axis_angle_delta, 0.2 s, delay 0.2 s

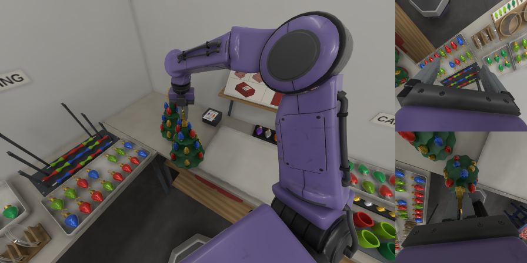R 551 -196 343, 0 0 -100, -48 -88 0, 12. L 475 401 424, 0 0 -100, 21 98 -1, 94. Base. Head -28 46. Camera 122 -37 711, 61 -33 -72, -47 -88 0

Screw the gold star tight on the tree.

right position: 0.0 0.0 -0.6; rotation: 0.01 0.03 -1.00 15.5; gripper: 0.0
left position: 0.0 0.0 0.0
base: 0.0 0.0 0.0
head: 0.0 -0.1
